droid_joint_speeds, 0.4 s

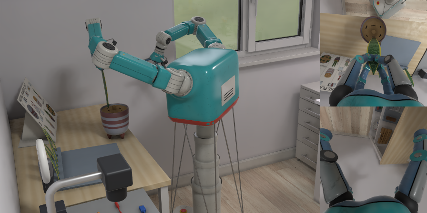R joints 102 71 -81 129 90 -73 64, 418 -195 256, 35 9 -93, 89 27 37, 126, tips 0 -94 107, 94 0 109, 0 95 109, -95 0 109. L joints 111 64 -77 87 120 -103 61, 453 237 393, -4 -7 -100, -98 -17 5, 0, tips 0 6 122, 7 0 122, 0 -7 122, -7 0 123. Torso joints 434. Base. Camera -779 1820 920, 47 -81 -35, -88 -48 -5

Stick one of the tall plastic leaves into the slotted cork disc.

[0.00, 0.00, 0.00, 0.00, 0.00, 0.00, 0.00, 0.00, 0.000, 0.000, 0.000, 0.000, 0.000, 0.000, 0.000, 0.000, 0.000, 0.000, 0.000, 0.000, -0.04, 0.00, 0.00, 0.04, -0.02, 0.05, 0.02, 1.00, 0.000, 0.000, 0.000, 0.000, 0.000, 0.000, 0.000, 0.000, 0.000, 0.000, 0.003, 0.000, 0.000, 0.000, 0.000, 0.000]
